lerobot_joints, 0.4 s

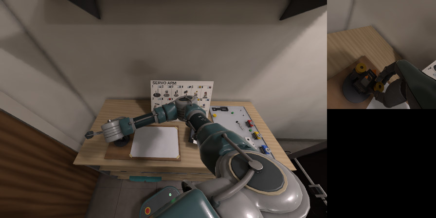R joints 62 23 -88 107 26 -95 99, 505 20 123, 0 1 -100, 96 -28 0, 19, tips 15 30 124, 24 63 126, 6 64 125, -10 43 55, -22 42 51. Torso joints 785. Base. Head -29 50. Camera 121 -40 702, 56 -31 -77, -49 -87 0
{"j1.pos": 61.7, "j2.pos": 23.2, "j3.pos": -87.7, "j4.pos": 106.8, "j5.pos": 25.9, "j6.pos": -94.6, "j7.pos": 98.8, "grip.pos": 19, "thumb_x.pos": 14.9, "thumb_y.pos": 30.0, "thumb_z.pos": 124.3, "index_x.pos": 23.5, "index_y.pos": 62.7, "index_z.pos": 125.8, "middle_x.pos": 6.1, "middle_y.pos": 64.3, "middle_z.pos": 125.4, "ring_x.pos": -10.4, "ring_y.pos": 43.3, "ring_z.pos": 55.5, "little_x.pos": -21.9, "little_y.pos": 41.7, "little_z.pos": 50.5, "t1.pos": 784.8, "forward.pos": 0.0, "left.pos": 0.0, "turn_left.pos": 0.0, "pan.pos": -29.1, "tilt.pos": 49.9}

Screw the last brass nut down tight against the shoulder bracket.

{"j1.pos": 58.6, "j2.pos": 12.8, "j3.pos": -82.1, "j4.pos": 95.6, "j5.pos": 28.3, "j6.pos": -115.0, "j7.pos": 122.0, "grip.pos": 4, "thumb_x.pos": 15.9, "thumb_y.pos": 43.5, "thumb_z.pos": 120.4, "index_x.pos": 22.1, "index_y.pos": 55.3, "index_z.pos": 123.6, "middle_x.pos": 6.1, "middle_y.pos": 57.0, "middle_z.pos": 122.8, "ring_x.pos": -10.2, "ring_y.pos": 42.8, "ring_z.pos": 55.5, "little_x.pos": -21.3, "little_y.pos": 41.3, "little_z.pos": 51.4, "t1.pos": 785.0, "forward.pos": -0.1, "left.pos": 0.0, "turn_left.pos": 0.0, "pan.pos": -29.0, "tilt.pos": 50.0}
